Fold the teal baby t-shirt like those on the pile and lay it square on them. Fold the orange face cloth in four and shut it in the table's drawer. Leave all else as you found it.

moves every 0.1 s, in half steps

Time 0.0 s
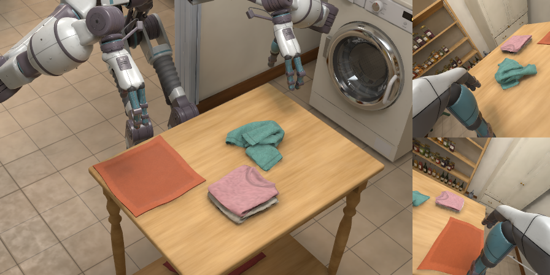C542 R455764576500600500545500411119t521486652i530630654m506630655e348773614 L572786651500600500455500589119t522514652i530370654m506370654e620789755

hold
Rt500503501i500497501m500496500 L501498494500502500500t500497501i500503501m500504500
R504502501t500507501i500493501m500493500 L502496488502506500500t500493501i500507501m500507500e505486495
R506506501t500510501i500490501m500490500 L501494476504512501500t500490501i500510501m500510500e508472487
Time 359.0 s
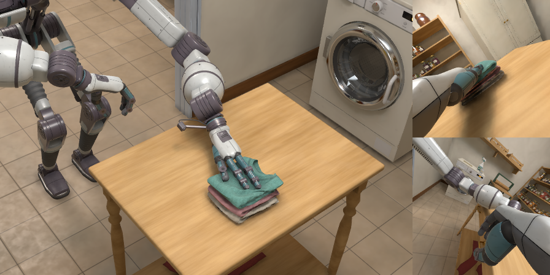C542 R436798613513599504593487534035t522530653i530585654m506585654e295727590 L528823560521590463455543578036t573372592i538322620m506310625e495807714

L500502500502500500500i499500500
L500504500506500503500t499500500i500501500
L500500500
L500494500
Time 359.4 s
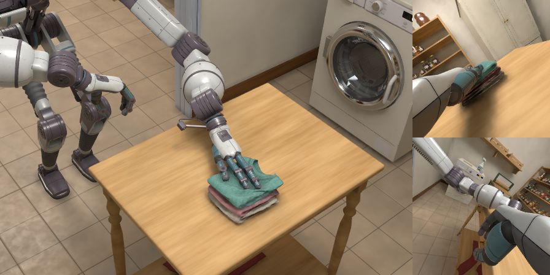C542 R436798613513599505593487534035t522530653i530585654m506585654e295727590 L528823560521591463455542579035t572372592i537323620m506311626e495807714

L502488498
L502480498504500503500
L502474498t501500500i500499500
L500472500m501500500
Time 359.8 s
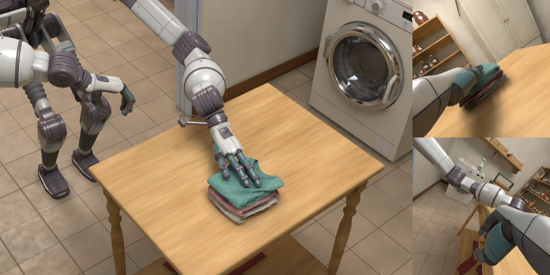C542 R436798613513599505593487534035t522530653i530585654m506585654e295727590 L528819560520591465454541579033t572372592i537323620m506314630e495805713

L500474500502500500500m500498497
L502474498m500497496
L500476498
L500480500
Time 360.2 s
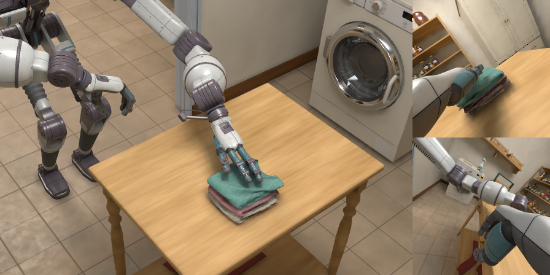C542 R436798613513599505593487534035t522530653i530585654m506585654e295727590 L528814560520592466454540579035t573372592i537322620m506311626e496802712

L500484500
L500488500
hold
L500500500502500500500
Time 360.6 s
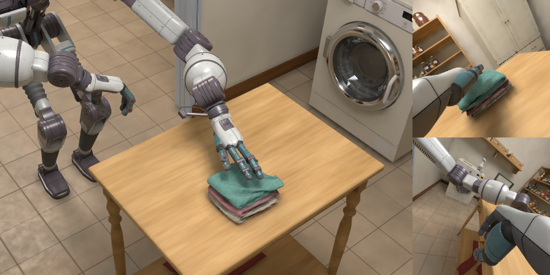C542 R436798613513599505593487534035t522530653i530585654m506585654e295727590 L528811560520592466454540579035t573372592i537323620m506311626e496801711

hold
hold
Rt500497500i500504500m500504500 L497496508
Rt500493500i500507500m500507500 L492490515
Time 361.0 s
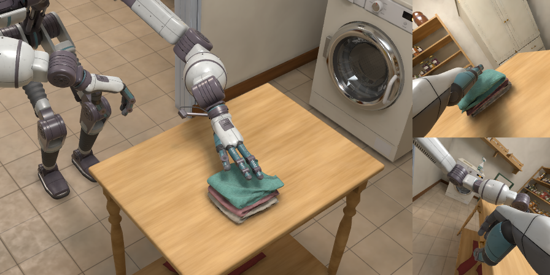C542 R436798613513599505593487534036t521530653i530586654m506586654e295727590 L528811560520592466454539580035t573372592i537323620m506311626e497801711

Rt500490500i500510500m500510500 L488482529498500500500e514504526
Rt500489500i500511500m500511500 L482476538e519504535
R498498500t500489500i500511500m500511500 L479472549
R498496500500500498500t500492500 L476468557500500502500
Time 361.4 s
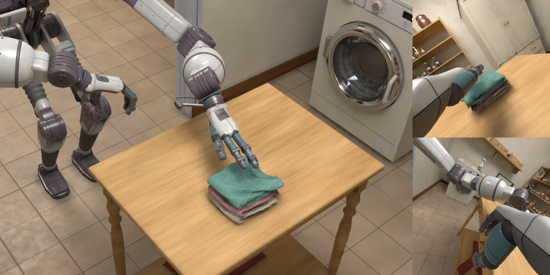C542 R436798613513599505593487534061t521518653i530599654m506599654e295727590 L525807568521592465454540579035t573372592i537323620m506311626e500803718

R498496500t500495500 L477468563
R498496500 L479472564500500500500
R496494497 L481474564502500502500
R495492495 L482476566504500503500e523494548
